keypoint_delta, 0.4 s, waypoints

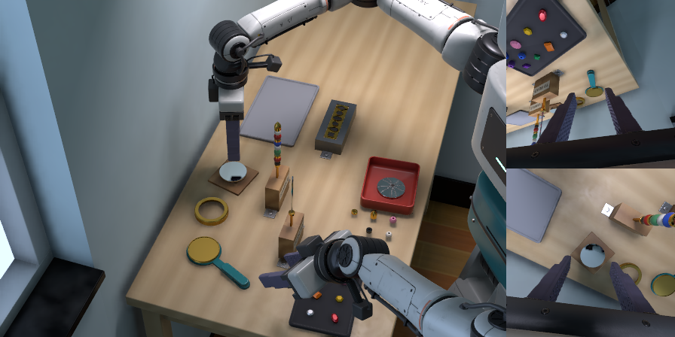R -60 1177 1223, 0 100 0, 1 0 -100, 70. L 26 1149 868, -47 74 48, -71 0 -70, 52. Base. Camera 1279, -1 72 70, 100 2 0

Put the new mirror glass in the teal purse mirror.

R495558494501501500501501500 L500500500499501499499500500 B500500500
